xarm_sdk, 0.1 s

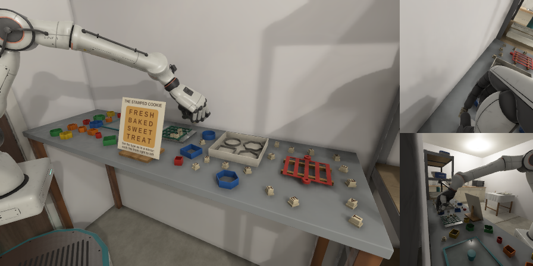R 800 -11 875, 16 29 -94, 72 -68 -9, 0, tips 24 50 155, 26 81 157, 9 61 96, -14 57 86, -29 57 78. Base. Camera 434 -803 1189, 41 82 -39, 89 -45 -2
arm.set_servo_cartesian([800.0, -11.4, 874.7, -174.4, -18.6, 44.9])
arm.set_gripper_position(1)
arm.move_thumb(24.1, 49.8, 154.8)
arm.move_index(25.7, 81.1, 156.5)
arm.move_middle(9.0, 61.3, 96.3)
arm.move_ring(-13.7, 57.0, 86.1)
arm.move_little(-29.4, 56.7, 77.8)
base.move(0.0, 0.0, 0.0)

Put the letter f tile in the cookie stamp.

arm.set_servo_cartesian([790.2, -12.1, 876.3, -175.0, -16.6, 58.1])
arm.set_gripper_position(0)
arm.move_thumb(25.1, 58.6, 150.8)
arm.move_index(27.0, 74.0, 152.7)
arm.move_middle(9.0, 61.3, 92.3)
arm.move_ring(-13.7, 58.0, 82.1)
arm.move_little(-29.4, 57.6, 74.8)
